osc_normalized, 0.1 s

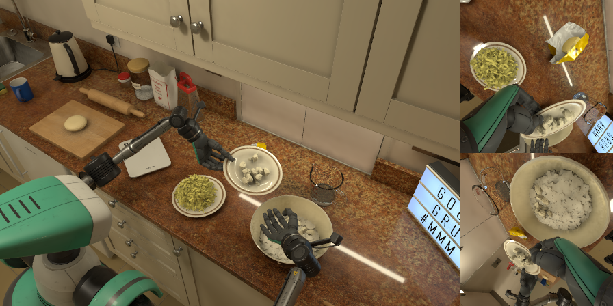R 536 -347 209, 53 80 27, 23 18 -96, 16, tips 37 80 92, 22 111 122, 4 111 125, -13 114 119, -34 117 92. L 619 -126 194, 17 -95 -26, -1 -27 96, 0, tips 15 -38 124, 21 -52 126, 4 -53 125, -12 -49 121, -28 -49 109. Camera -68 -662 1082, 56 44 -70, 58 -81 -4

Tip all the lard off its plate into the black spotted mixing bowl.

[-0.001, 0.000, 0.003, -0.016, -0.011, 0.007, 0.65, 0.007, 0.000, -0.005, 0.000, 0.000, 0.000, 0.000, 0.000, 0.000, 0.000, 0.000, 0.000, 0.000, 0.000, 0.000, 0.002, -0.007, -0.002, 0.001, -0.004, 0.007, 1.00, 0.000, 0.000, 0.000, 0.000, 0.000, 0.000, 0.000, 0.000, 0.000, 0.000, 0.000, 0.000, 0.000, 0.000, 0.000]
